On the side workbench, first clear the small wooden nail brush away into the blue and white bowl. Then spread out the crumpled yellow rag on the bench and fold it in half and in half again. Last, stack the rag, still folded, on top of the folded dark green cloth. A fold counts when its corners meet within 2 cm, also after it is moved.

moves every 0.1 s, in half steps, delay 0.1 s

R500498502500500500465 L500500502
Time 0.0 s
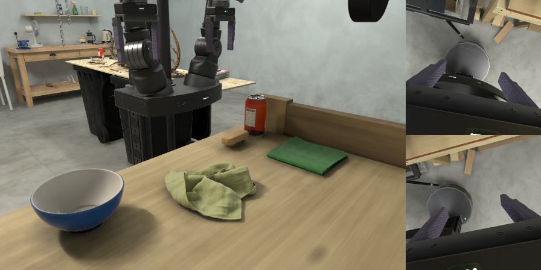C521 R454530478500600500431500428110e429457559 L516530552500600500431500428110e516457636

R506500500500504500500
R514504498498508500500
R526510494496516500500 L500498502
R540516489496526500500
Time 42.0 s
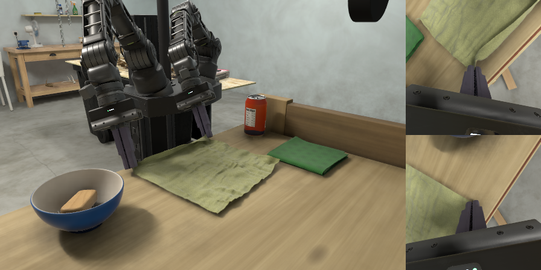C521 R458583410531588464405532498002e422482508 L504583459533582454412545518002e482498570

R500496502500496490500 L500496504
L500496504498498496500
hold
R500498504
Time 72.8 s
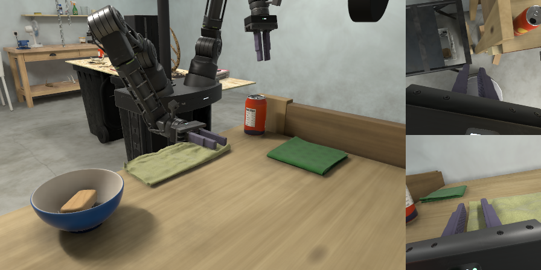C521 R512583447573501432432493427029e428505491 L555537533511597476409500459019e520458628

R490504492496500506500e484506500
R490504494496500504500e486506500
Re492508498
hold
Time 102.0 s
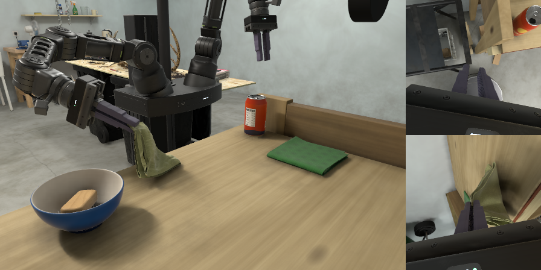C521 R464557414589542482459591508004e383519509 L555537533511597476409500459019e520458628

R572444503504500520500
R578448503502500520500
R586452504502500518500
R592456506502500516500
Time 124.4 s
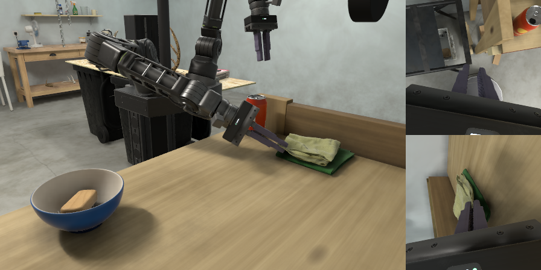C521 R553579431586544476452587486004e425523487 L555537533511597476409500459019e520458628

R490502492504500496500
R488500490504500494500
R490500492504498494500
R492500494
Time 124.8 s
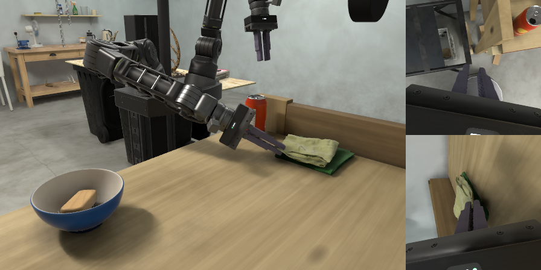C521 R551580428588542478455588488004e422528487 L555537533511597476409500459019e520458628

hold
hold
hold
R502498504
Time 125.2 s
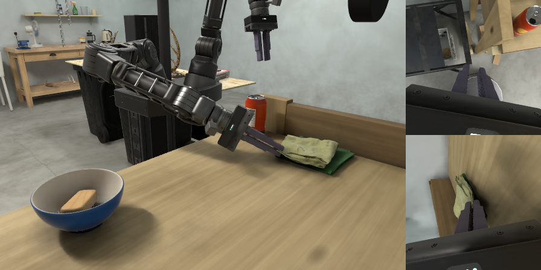C521 R550580428588541479456589489004e421530487 L555537533511597476409500459019e520458628

R508498506502498500500
R512498508502496502500
R514496510
R512496508500498502500
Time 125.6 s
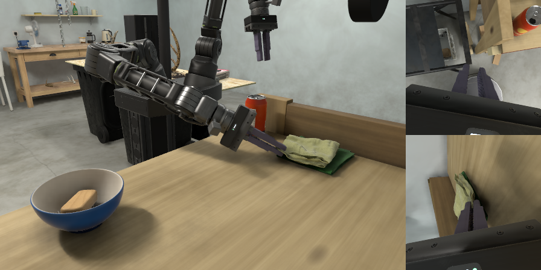C521 R552580428588542481455589489004e423530487 L555537533511597476409500459019e520458628

R510498508
R506498506500498500500
hold
hold
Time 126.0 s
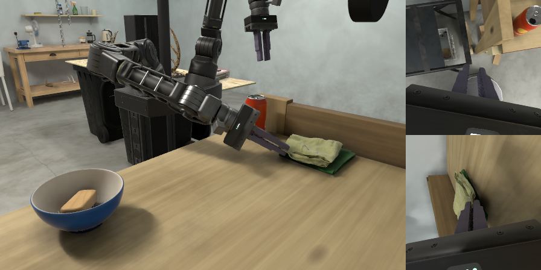C521 R554580429588543482455588489004e425530486 L555537533511597476409500459019e520458628

hold
hold
hold
hold
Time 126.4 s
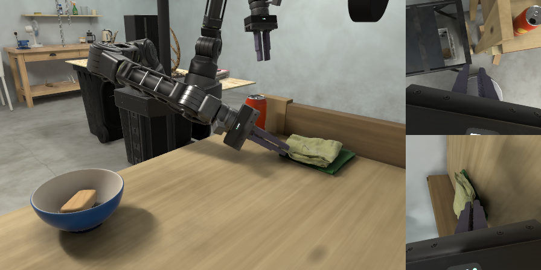C521 R554580429588543482455588489004e425530486 L555537533511597476409500459019e520458628

hold
hold
R494498500
R488498498
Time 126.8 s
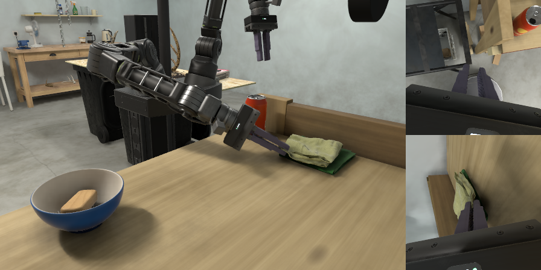C521 R554580429588543482455588488004e425530486 L555537533511597476409500459019e520458628

R486498496
R488500498500500500526
R492498498
R498492500
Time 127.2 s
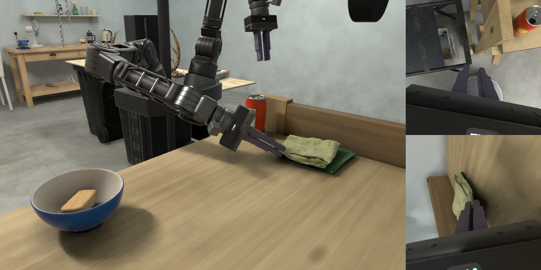C521 R551581428588543482455588489004e423531487 L555537533511597476409500459019e520458628

R504488502
R506486504
R502488504
R496492502
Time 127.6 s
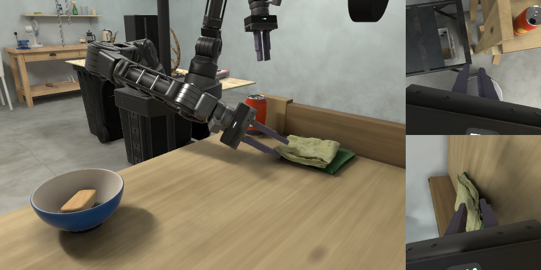C521 R552579428588543482455588489030e423529487 L555537533511597476409500459019e520458628

R486496500
R478500498
R472502498
R470502499
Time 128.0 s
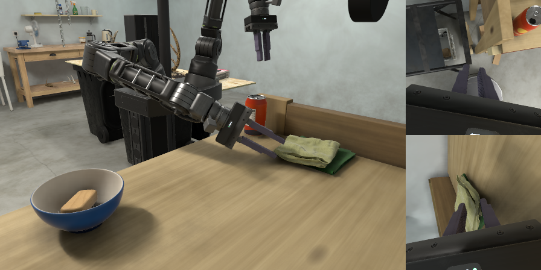C521 R548579427588543482455588489030e421529487 L555537533511597476409500459019e520458628

R464500497
R460498495 L500498504500500500540
R458492491 L500498504500500500540
R454488487502500500539 L500500502500500500540
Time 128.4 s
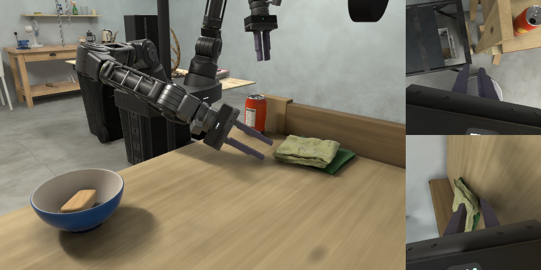C521 R540579426588543482455588489030e415530489 L555536533511597477409500459020e520458628

R452480481508498494500 L500500502500500500540
R452472475514494490500e484538504 L500498504500500500537e500502498
R452472473518494488500 L500498504e500502500
R456474475518494488500 Le498500500
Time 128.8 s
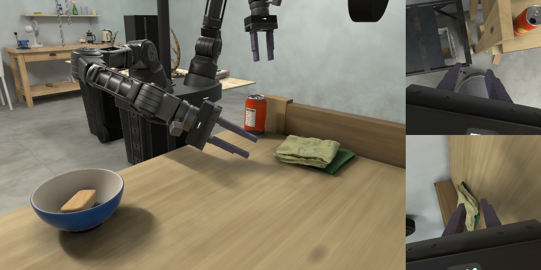C521 R529574420591540487459591495037e410534490 L555537533511597477409500459055e520458628

R466476481514494490500
R476482486510496492500
R488490494
hold
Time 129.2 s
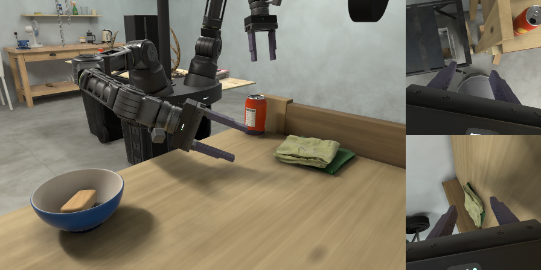C521 R522571416594534494466594503069e411539490 L555537533511597477409500459069e520458628

hold
hold
hold
R512504512500506504496
